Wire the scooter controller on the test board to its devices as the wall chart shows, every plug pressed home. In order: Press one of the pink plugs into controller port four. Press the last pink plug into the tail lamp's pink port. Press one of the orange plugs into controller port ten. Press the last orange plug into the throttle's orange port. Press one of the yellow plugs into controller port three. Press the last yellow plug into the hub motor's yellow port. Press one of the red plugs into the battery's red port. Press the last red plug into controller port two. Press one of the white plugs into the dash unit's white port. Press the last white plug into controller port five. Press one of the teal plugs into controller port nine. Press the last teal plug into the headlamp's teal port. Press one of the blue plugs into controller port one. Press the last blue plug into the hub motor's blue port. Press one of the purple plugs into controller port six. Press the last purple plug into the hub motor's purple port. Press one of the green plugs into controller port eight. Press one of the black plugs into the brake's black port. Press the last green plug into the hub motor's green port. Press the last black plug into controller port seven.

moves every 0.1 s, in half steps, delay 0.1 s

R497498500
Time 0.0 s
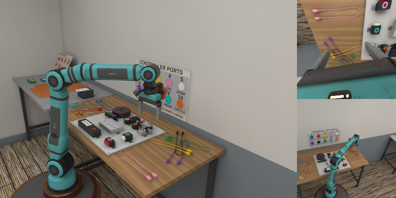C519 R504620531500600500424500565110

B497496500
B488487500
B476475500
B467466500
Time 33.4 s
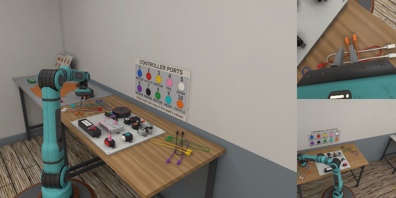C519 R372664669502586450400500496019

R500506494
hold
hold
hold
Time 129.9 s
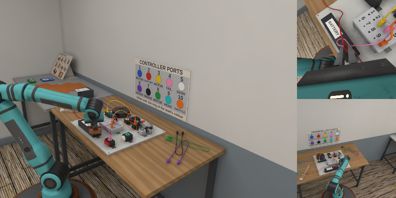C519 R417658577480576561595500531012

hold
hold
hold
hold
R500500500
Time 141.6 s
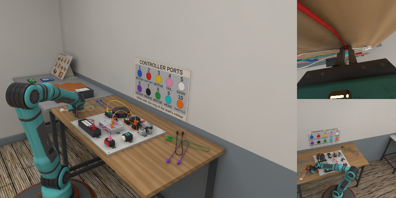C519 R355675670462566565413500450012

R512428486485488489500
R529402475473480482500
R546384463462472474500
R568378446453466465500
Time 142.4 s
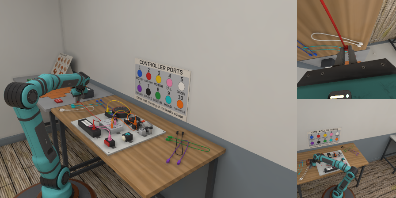C519 R367649660468588534428501431012

R622398408453458440500
R624402405455458439500
R626410405458458436500
R630424403462456434500
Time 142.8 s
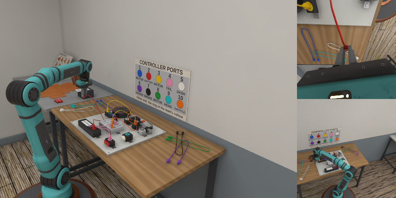C519 R388632645496600504448501415012

R634440400467456431500
R639460397471456429500
R642476394477458430500
R641496396480460433500
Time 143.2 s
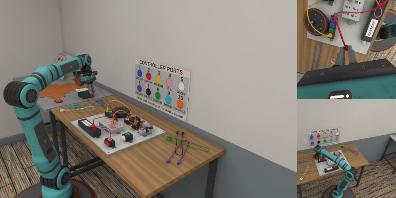C519 R405624633526596492466501406012

R635514401486462438500
R622542411490470449500
R605572423492476461500
R580600440
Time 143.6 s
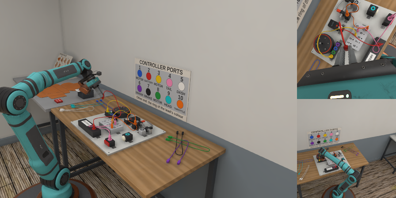C519 R428626616559581493487501401012

R557618455
R537620470499496494500
R522610482
R511592489
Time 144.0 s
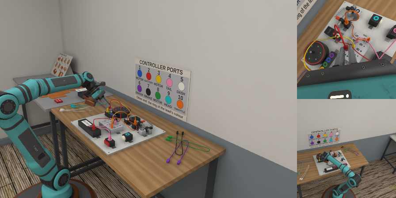C519 R438643609565575495491500400012

R503574494
R500556496
R498542498
R498528500
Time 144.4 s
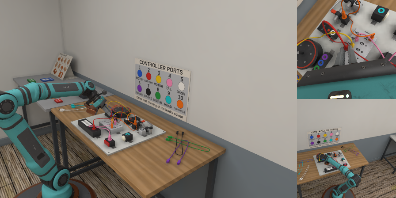C519 R439654609566575495492500400012

R498518500
hold
hold
hold
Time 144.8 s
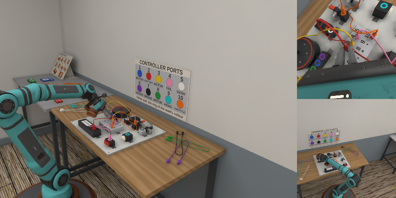C519 R439658609565575495492500400012

hold
R496502498
R492506499
R490510499
R492512501
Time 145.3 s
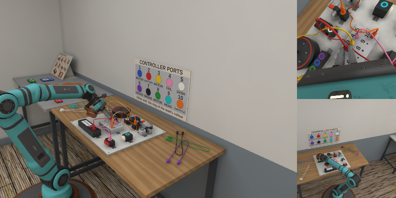C519 R438658609565575495492500400012

R496514500
R498512500
R498510498
hold
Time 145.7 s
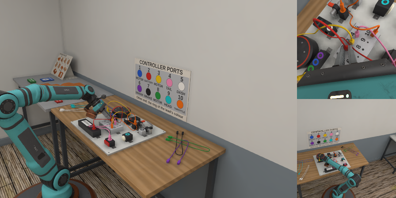C519 R438660609566575495492500400012

hold
hold
R498508498
R498514498
R498520498
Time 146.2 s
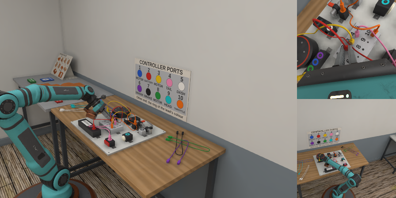C519 R438660609566575495492501400012

R498522498
hold
hold
R500508498
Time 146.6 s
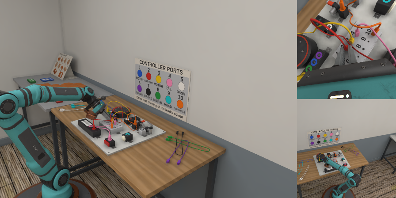C519 R438662609567574495492501400012

R500504498
R500500498
R500496498
hold
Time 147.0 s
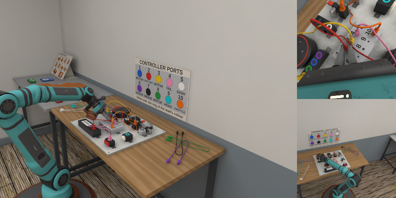C519 R438662609566575495492501400012

hold
R498496498
hold
hold
R498496498500500500510
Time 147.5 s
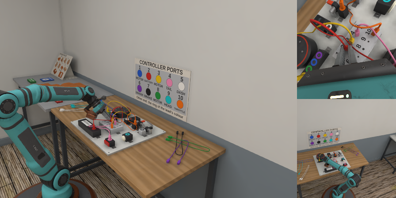C519 R438662609565575495492500400012

R498496498500500500507
hold
hold
R498492500
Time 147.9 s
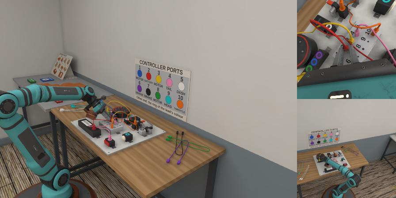C519 R438662609565575495492500400019

R494484500
R488464501
R480438500500500502500
R474406500501500508500
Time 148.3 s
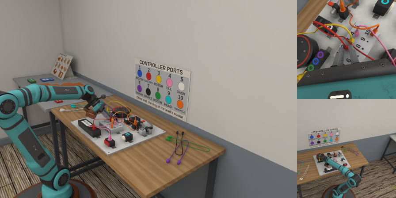C519 R436658609565576495492500400019

R470374502501500514500
R466354507502500522500
R459344515502502528500
R442354531503502532500
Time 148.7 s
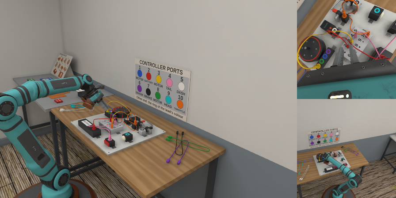C519 R432641609560580496492500400019

R422376549503502536500
R398408569501500538500
R375442585501500538500
R358474597501500538500
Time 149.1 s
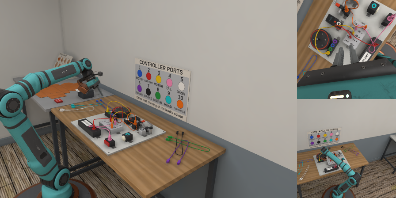C519 R418622618542591497491500400019

R350500602503500538500
R348522602504500540500
R350544600504500540500
R354562597504500540500
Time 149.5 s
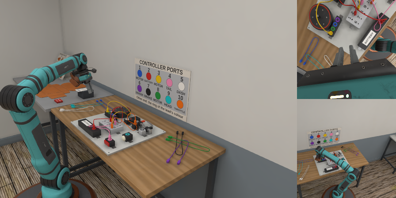C519 R399622632527596498491500400019

R356578595504500540500
R358580595504502540500
R354574595504502542500
R352560600504502542500
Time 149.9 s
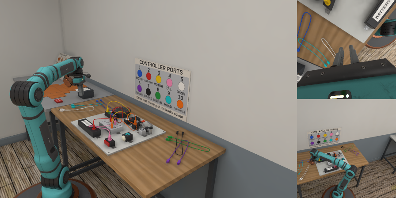C519 R378633646508600499491500400019

R347544603506500542500
R345530603506500540500
R343522605506500540500
R349520600504502538500
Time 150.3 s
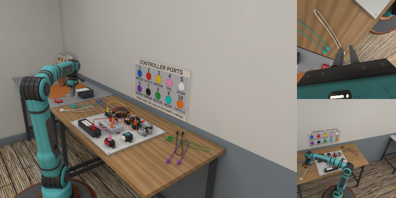C519 R356640662488599501491500400019

R362524591503502534500
R381528575503502530500
R407536555502500522500
R433542537504500516500
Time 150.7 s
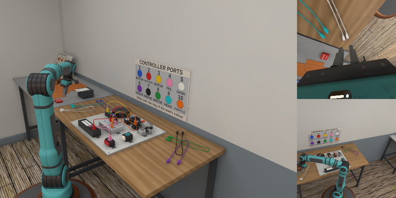C519 R335644676471596502490499400019

R456544520503500510500
R473544511
R484538504
R490528501
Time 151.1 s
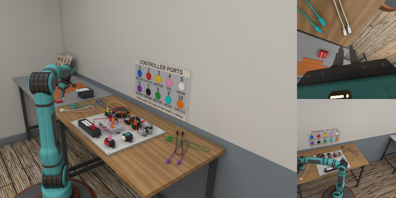C519 R328650679467594503490500400019

R494518499
R496510496
hold
hold
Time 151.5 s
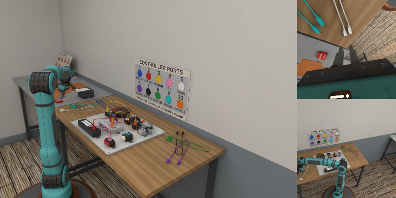C519 R327654680466594503490500400019

R500498498
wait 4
R502496496
hold
hold
R496512498499500492493
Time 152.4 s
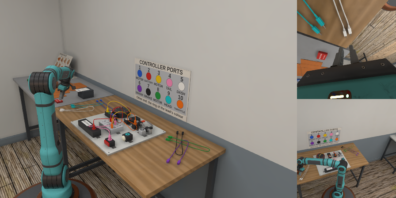C519 R327654679466594503490500400019

R490530499498502482500
R480558500497502466500
R474578501495504452500
R472588501495504450500
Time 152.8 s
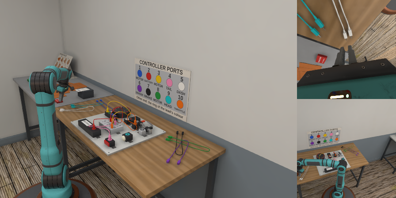C519 R325661680479598502489500401012

R476586501495504454500
R484574500496502468500
R492560497
R496542497
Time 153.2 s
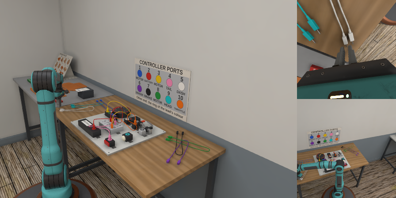C519 R322672680498600500488500401012

R500528496
hold
hold
hold
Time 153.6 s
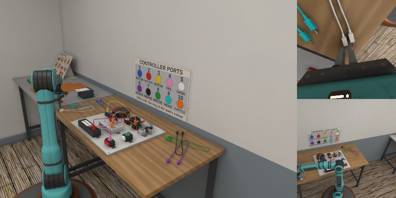C519 R322674680501600500488500401012

R500512498
R500504498
R500488498
R500470496
R500452496
R500440496
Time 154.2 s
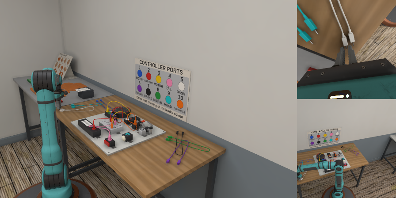C519 R322674680500600499488499401012

R500446496
R500460498
R502474498
hold
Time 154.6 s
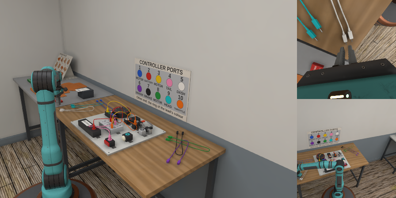C519 R322666680500600500488500401012

hold
R500496496
hold
hold
hold
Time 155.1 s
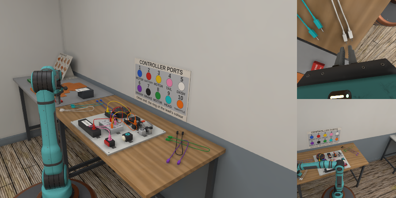C519 R322665680500600500488500401012

R504490498502500500507
R506480497502500502500
R512466497503500512500
R514456496503500522500
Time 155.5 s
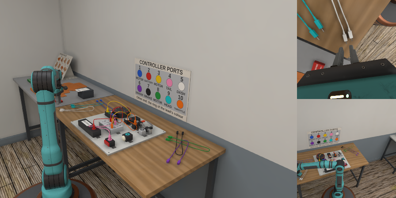C519 R322663680500600500488500401019

R520450496504500536500
R520452496506500546500
R522458495506500548500
R522468495505500542500
